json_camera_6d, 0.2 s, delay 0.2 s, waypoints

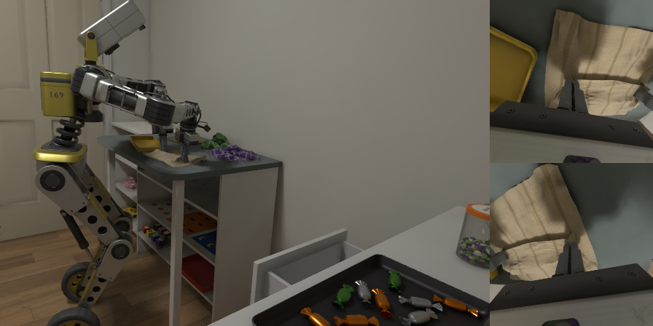R -256 -23 1401, -19 92 36, 65 39 -65, 2. L -370 -61 1522, 4 99 10, 68 5 -73, 2. Base. Camera 1142, 7 -97 -23
{"right": {"position": [-0.256, -0.023, 1.401], "rotation": [0.736, -0.109, 0.669, 0.651, 0.388, -0.653], "gripper": 0.002}, "left": {"position": [-0.370, -0.061, 1.522], "rotation": [0.731, -0.094, 0.676, 0.681, 0.045, -0.731], "gripper": 0.002}, "base": [0.000, 0.000, 0.000]}

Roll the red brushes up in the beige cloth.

{"right": {"position": [-0.259, -0.033, 1.393], "rotation": [0.739, -0.106, 0.666, 0.649, 0.380, -0.659], "gripper": 0.005}, "left": {"position": [-0.375, -0.070, 1.515], "rotation": [0.731, -0.091, 0.676, 0.681, 0.045, -0.731], "gripper": 0.005}, "base": [0.000, 0.000, -0.001]}
